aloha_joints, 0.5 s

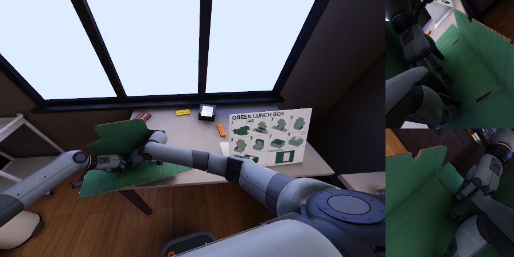R joints 42 11 -58 78 52 -51 -33, 530 152 796, 19 4 -98, 2 100 5, 95, tips 15 -12 122, 28 98 126, 6 102 125, -18 103 121. L joints 23 68 -43 100 99 -47 -67, 522 272 799, 17 1 -98, -18 98 -2, 0, tips 18 -41 122, 24 -54 123, 6 -55 123, -13 -54 121. Torso joints 672. Base. Head -14 46. Camera 118 -25 1429, 68 -17 -71, -25 -97 -1
[0.407, 1.183, -0.744, 1.737, 1.720, -0.812, -1.177, 0.00, 0.018, -0.041, 0.122, 0.024, -0.054, 0.123, 0.006, -0.055, 0.123, -0.013, -0.054, 0.121, 0.740, 0.190, -1.016, 1.367, 0.913, -0.884, -0.582, 0.99, 0.015, -0.012, 0.122, 0.028, 0.098, 0.126, 0.006, 0.102, 0.125, -0.018, 0.103, 0.121, 0.672, 0.000, 0.000, 0.000, -0.251, 0.801]

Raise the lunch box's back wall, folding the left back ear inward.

[0.413, 1.148, -0.766, 1.689, 1.708, -0.817, -1.196, 0.00, 0.021, -0.067, 0.109, 0.023, -0.040, 0.117, 0.006, -0.051, 0.121, -0.013, -0.050, 0.120, 0.752, 0.242, -0.991, 1.488, 0.915, -0.988, -0.523, 0.32, 0.018, 0.037, 0.125, 0.026, 0.074, 0.126, 0.006, 0.086, 0.125, -0.017, 0.094, 0.121, 0.670, 0.000, 0.000, 0.001, -0.251, 0.801]
